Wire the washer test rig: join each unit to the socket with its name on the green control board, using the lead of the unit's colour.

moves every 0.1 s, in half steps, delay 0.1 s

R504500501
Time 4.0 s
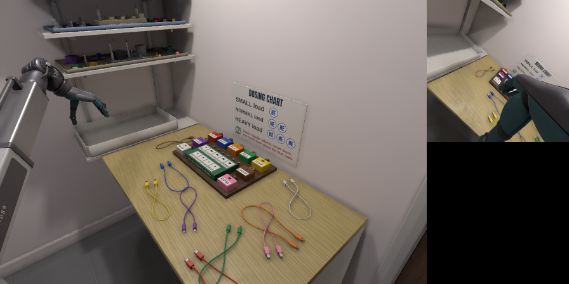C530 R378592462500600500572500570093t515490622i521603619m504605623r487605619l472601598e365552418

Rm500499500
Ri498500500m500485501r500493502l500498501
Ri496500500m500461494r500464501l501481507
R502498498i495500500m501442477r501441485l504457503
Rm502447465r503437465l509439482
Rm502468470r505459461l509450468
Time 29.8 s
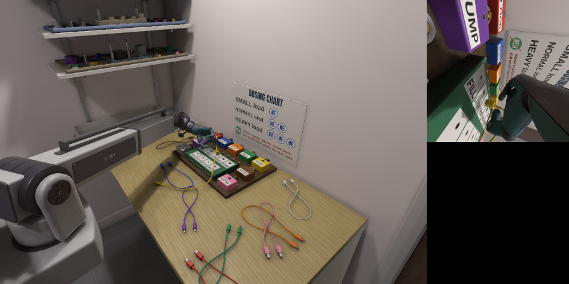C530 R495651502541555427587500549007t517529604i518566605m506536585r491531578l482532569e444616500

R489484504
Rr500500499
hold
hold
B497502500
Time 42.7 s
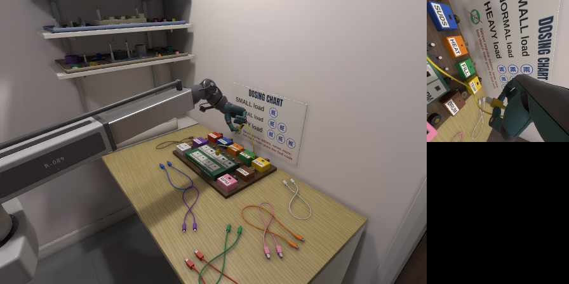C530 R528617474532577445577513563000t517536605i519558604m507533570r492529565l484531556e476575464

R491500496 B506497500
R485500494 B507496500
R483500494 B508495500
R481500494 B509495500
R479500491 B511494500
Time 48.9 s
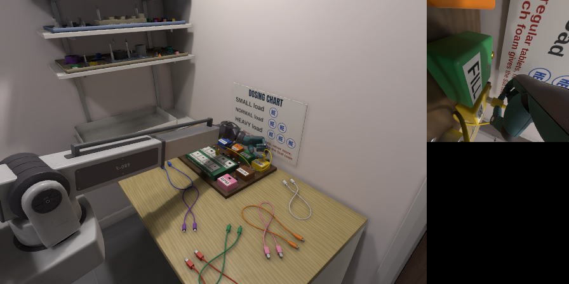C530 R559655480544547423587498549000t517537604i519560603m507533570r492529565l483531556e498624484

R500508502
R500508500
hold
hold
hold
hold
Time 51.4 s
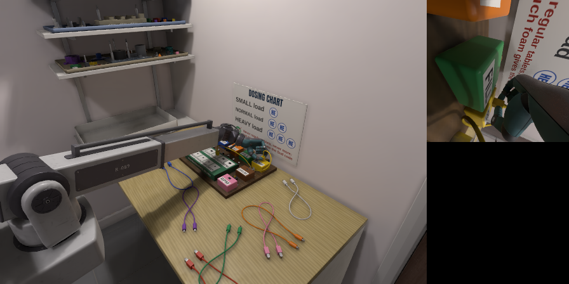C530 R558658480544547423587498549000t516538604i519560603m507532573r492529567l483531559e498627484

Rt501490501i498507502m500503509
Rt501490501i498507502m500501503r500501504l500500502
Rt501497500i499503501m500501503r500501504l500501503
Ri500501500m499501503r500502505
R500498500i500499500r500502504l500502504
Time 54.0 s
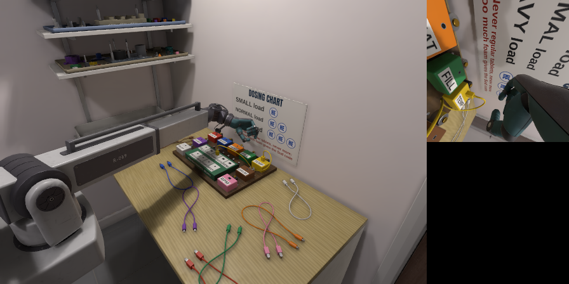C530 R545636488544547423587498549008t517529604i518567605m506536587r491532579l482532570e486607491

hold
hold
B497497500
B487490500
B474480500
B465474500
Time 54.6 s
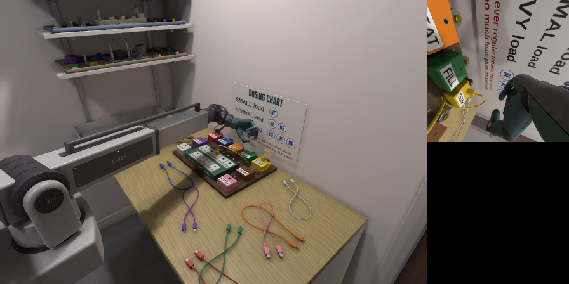C530 R545636485544546423587499549008t517529604i518567605m506536587r491532579l482532570e486607488

R500494492 B465473501
B473479501
B485488500
hold
hold
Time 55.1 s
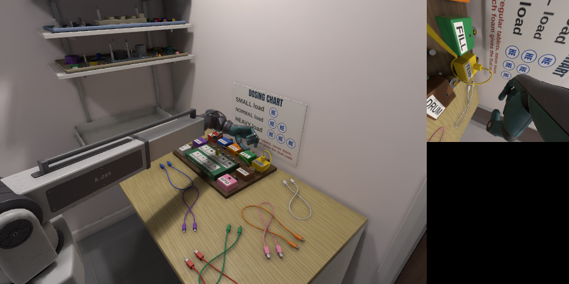C530 R542635466544547424587498549008t517529604i518567605m506536587r491532579l482532570e483607470

hold
hold
hold
hold
hold
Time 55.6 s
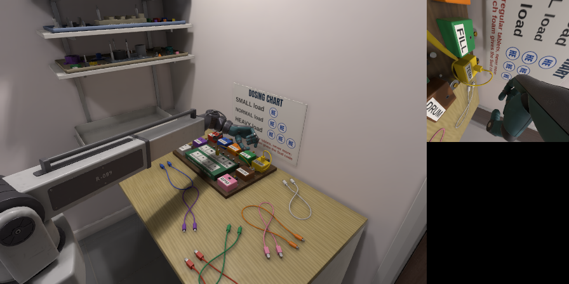C530 R542635467544547423587498549008t517529604i518567605m506536587r491532579l482532570e483607470

R494502501503500503500
R483502502507500506500
R464504504514498509500
R447508506520498513500
R435510508525498518500
R428512508528498521500
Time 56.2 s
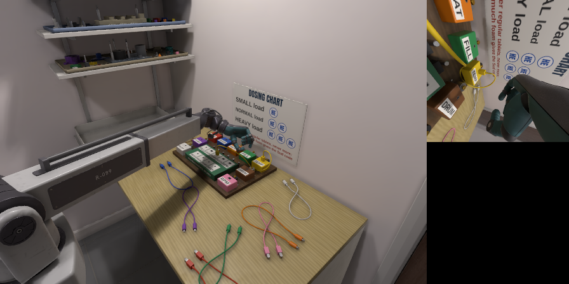C530 R535637469542556429587499550008t517529604i518567605m506536587r491532579l482532570e478604468

R426512508530498521500
R426512508528498521500
R428512508528498521500
R426512510528498521500
R426514508530498521500
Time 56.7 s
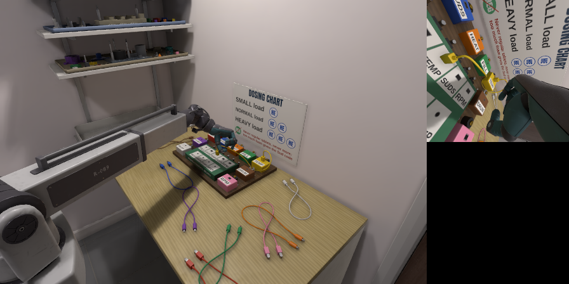C530 R515641472531579447586501552008t517529604i518567605m506536587r491532579l482532570e465598461

R428516508530496521500
R429516506528496521500
R426516508528498521500
R428516508528498521500
R428518508530498523500
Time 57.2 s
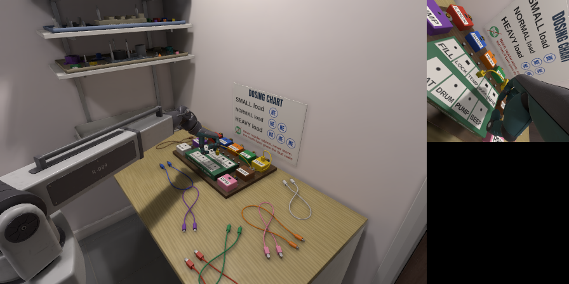C530 R495646476517594470584502555008t517529604i518567605m506536587r491532579l482532570e453596451

R429518506530498523500
R429518506528498521500
R429516506528496521500
R428518508530496521500
R428518508530498521500
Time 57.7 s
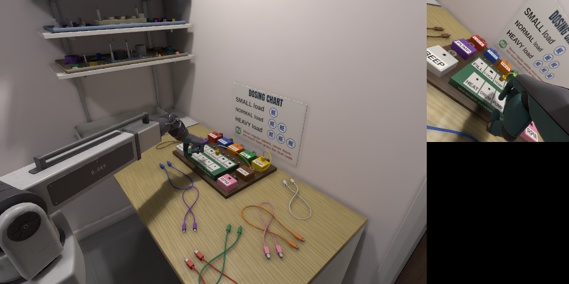C530 R474650479500600496582502557008t517529604i518567605m506536587r491532579l482532570e443598440

R429520506528498521500
R429518506528496521500
R428520508528496521500
R430520509530498521500
R430522509528498521500
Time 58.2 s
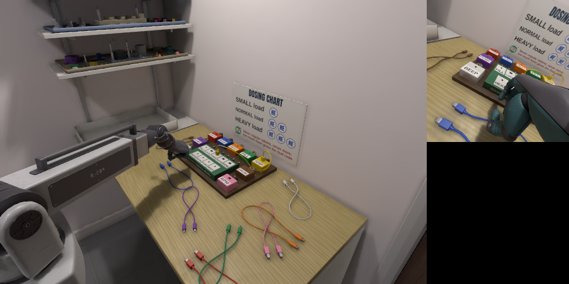C530 R454655483482596522580501560008t517529604i518567605m506536587r491532579l482532570e434604430

R437524506526496520500
R447528506521496517500
R467534503514498511500
R483538502509500506500
R496532501
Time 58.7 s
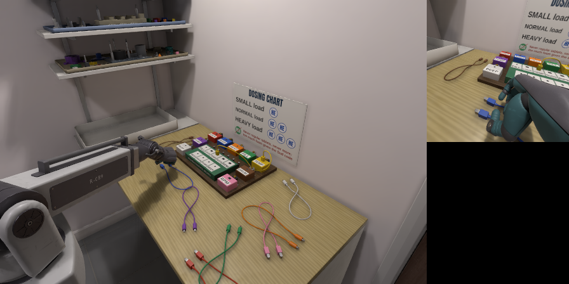C530 R438662486468586540579500562008t517529604i518567605m506536587r491532579l482532570e426614423

R500522500
R502512498
hold
hold
hold
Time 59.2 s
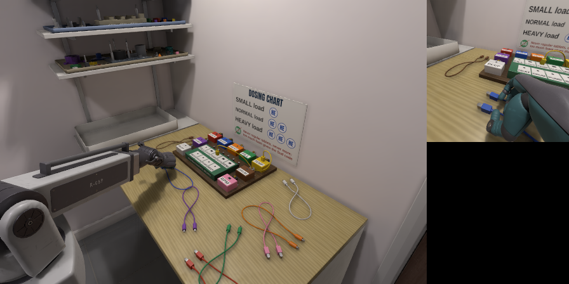C530 R437667486467585542579500562008t517529604i518567605m506536587r491532579l482532570e426619423

hold
R497504505
R491510512
R486518517
R485522519500498502500
R489524514
R494524507
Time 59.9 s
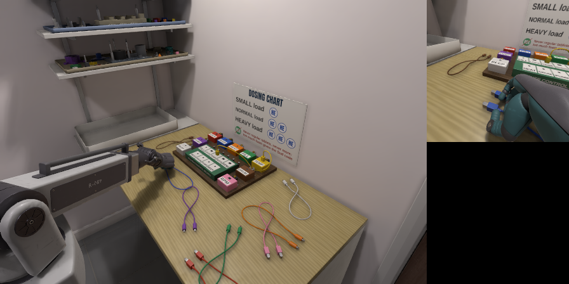C530 R434670489467585542578500562008t517529604i518567605m506536587r491532579l482532570e424622426

R500520502
R502514500t500501500i500498500
R506508501t500502499i500498499
R507506504t501510496i501492496m500499497r500499496l500500498
R507504504t502517492i503485492m500498496l501499496
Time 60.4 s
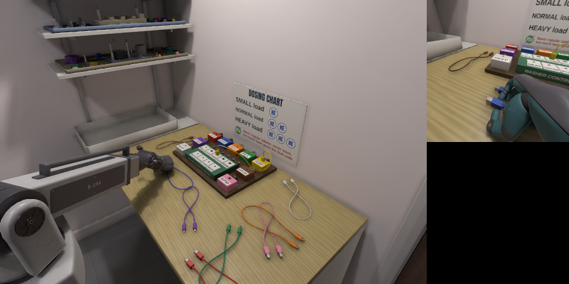C530 R433674490467585542578500562005t517529604i518564604m506536587r491532579l482532570e423625427

Rt502519491i503484491m500498496r500499496
Rt500497502i499505504m500501502r500500501l500500502
Rt500499500i499500502
Rt501508496i501491496m500501500r500500499l500500501
Rt502517490i503482488m500498496r500499496l501500497
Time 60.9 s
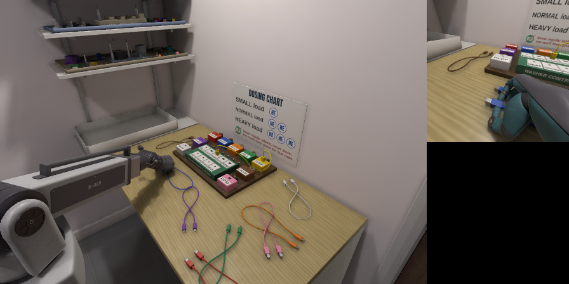C530 R434674491466585542578500562000t518534603i519560603m506535585r492531577l482532569e424625428

Rt502521488i504480486
Rt502521487m500498496r500499496l502500496
R502498500m500499496r500499496l501500496
R502494500t502522486i504481486m500499496r500499496
R502486500m500499496r500499496l501499496
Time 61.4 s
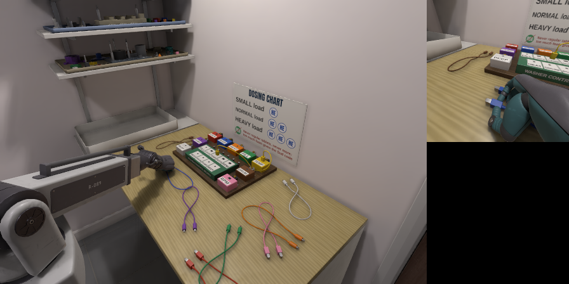C530 R434674491466585541578501562000t518535604i519558603m506533580r492530573l483531564e424625428

R504476499m501499496r500499496l501500496
R504466499m501499496r500499496
R502462498t503521485m500499496r500499496l500500497
R502468500502500500500m500500496r500500496
R502478500
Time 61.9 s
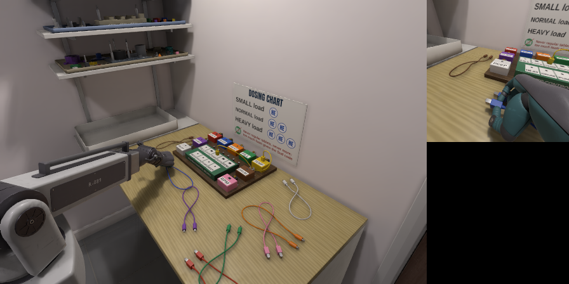C530 R434668490466585541578501562000t518536605i519558603m507532574r492528567l484531558e424620427

R502488500
Rm500501498r500500497
hold
hold
R512494501495500497500t504529476i507474476r500501498
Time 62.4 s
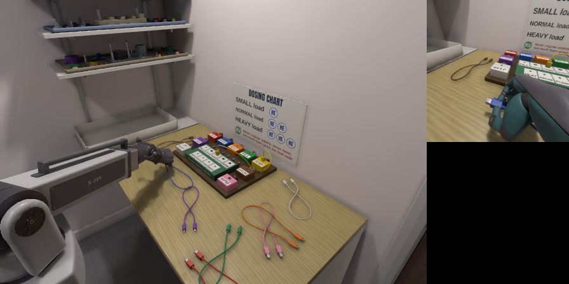C530 R434665491466584542578500562000t518536605i519558603m507533570r492528564l483531556e424618427

R522490501489502493500t505531472i508473472
R539482501482502488500
R553476500475502482500i508472471
R564468500470502479500
R567468501468502478500
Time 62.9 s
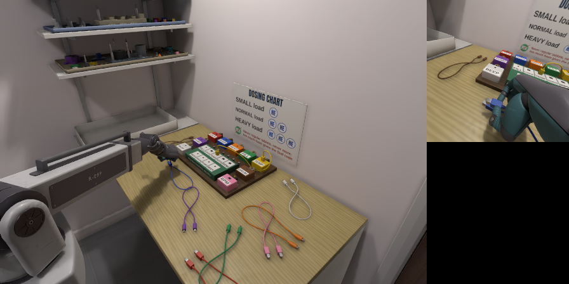C530 R443661490476593529579501561000t518537605i519559603m507533570r492529564l483531556e427612432

R567468501468504478500
R567470503467504476500
R565470503467502476500
R567470501468502478500
R567470501468504478500
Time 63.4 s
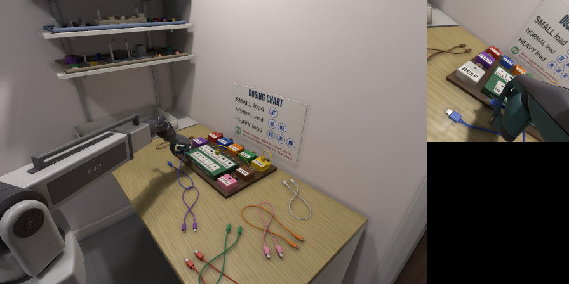C530 R460653489495600501581504558000t518537605i519559603m507533570r492529564l483531556e433601445

R567472503467504476500
R565472503467502476500
R566472501467502476500
R566474501468502478500
R567474503468502478500
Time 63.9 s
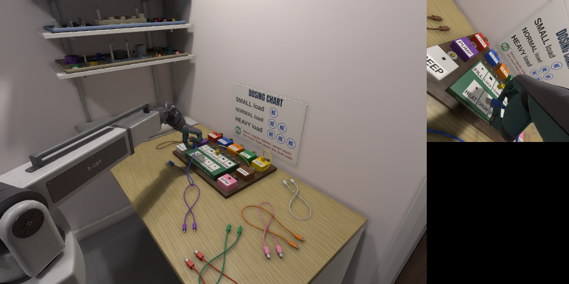C530 R478645488514595471584504555000t518537605i519559603m507533570r492529564l483531556e441595459

R567474503468502478500
R567474501467502476500
R566474501467502476500
R566474501468502476500
R568474499468502476500
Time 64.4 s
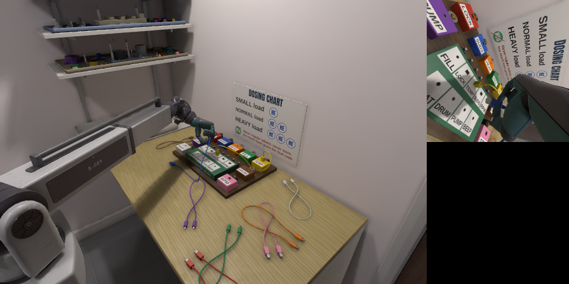C530 R496637487531578445585503552000t518537605i519559603m507533570r492529564l483531556e449594474

R566480499468502478500
R557496501471502481500
R547516501477502484500
R531548499486502489500
R517570498493500494500
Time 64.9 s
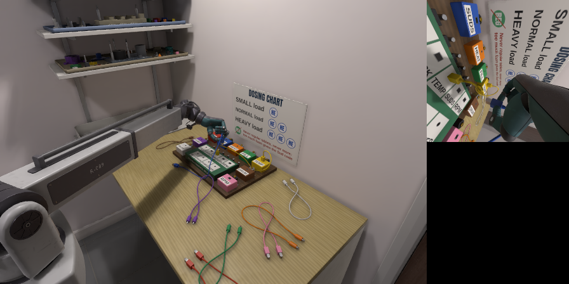C530 R511636486540556427587502549000t518537605i519559603m507533570r492529564l483531556e457601484

R507572497
R502558498
R500540500
R500524500
hold
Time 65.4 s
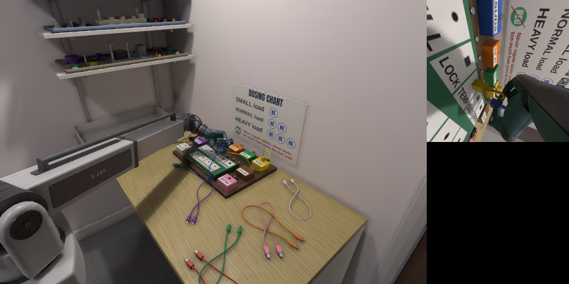C530 R512651486541554426587501549000t518537605i519559603m507533570r492529564l483531556e459616485

R502502498
hold
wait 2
R500504500
R500508500500500502500
R498512500499498504500
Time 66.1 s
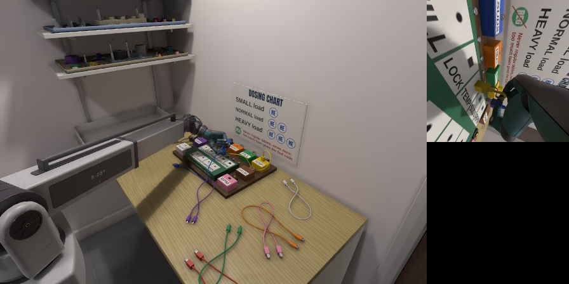C530 R512652486541554427587501549000t518537605i519559603m507533570r492529564l483531556e458617485

R500514498
R500514498
R502512498
R500510500
R500508500
